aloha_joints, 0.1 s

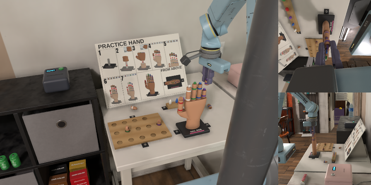R joints -6 10 -18 122 -10 56 45, 426 -69 219, 1 1 -100, -97 -25 -1, 13. Torso joints 472. Base. Camera -216 359 608, 83 -23 -51, -28 -96 -3
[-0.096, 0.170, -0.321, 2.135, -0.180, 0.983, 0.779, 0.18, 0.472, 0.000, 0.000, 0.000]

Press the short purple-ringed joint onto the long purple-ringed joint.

[-0.095, 0.183, -0.320, 2.146, -0.165, 0.953, 0.783, 0.11, 0.472, 0.000, 0.000, 0.000]
